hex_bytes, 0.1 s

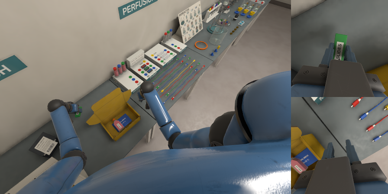R -11 766 442, -9 97 24, 94 0 33, 34. L -482 801 365, -3 95 31, 98 -3 19, 31. Base. Camera 1668, 0 86 51, 100 0 0

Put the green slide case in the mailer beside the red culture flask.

800800800800800800A2B6D883B75580C79C7BAB51800800800
